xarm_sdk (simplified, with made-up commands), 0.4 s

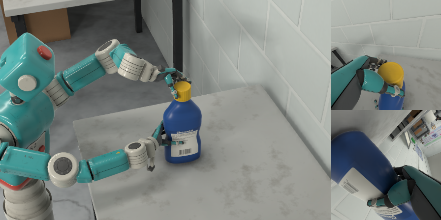R 464 221 848, 73 67 -12, -68 74 2, 51, tips 10 -4 82, 13 57 83, 2 57 83, -9 59 81, -20 81 56. L 475 228 1017, 71 1 -71, -2 -100 -4, 61, tips 10 4 82, 14 -66 83, 3 -67 82, -8 -66 80, -19 -67 69. Camera 1043 -864 1930, -39 68 -63, 88 48 -2
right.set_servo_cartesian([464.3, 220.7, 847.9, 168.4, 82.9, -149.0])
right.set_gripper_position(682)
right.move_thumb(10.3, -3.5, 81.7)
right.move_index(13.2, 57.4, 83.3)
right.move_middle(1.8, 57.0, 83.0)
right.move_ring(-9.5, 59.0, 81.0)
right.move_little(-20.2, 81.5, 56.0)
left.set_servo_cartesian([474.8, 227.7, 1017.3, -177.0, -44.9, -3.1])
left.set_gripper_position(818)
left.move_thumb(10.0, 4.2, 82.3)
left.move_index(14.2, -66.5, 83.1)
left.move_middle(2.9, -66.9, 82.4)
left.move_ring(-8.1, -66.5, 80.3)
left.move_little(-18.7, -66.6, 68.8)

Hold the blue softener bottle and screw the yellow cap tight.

right.set_servo_cartesian([464.7, 220.1, 847.0, 167.4, 82.8, -150.0])
right.set_gripper_position(487)
right.move_thumb(13.9, 40.3, 72.7)
right.move_index(13.4, 28.9, 75.6)
right.move_middle(2.9, 38.2, 77.9)
right.move_ring(-9.6, 51.9, 80.8)
right.move_little(-20.3, 81.5, 56.0)
left.set_servo_cartesian([475.9, 226.4, 1016.8, -177.0, -44.8, 20.4])
left.set_gripper_position(821)
left.move_thumb(9.5, 5.0, 82.4)
left.move_index(14.1, -66.7, 83.0)
left.move_middle(2.9, -67.0, 82.4)
left.move_ring(-8.1, -66.6, 80.3)
left.move_little(-18.7, -67.0, 68.9)
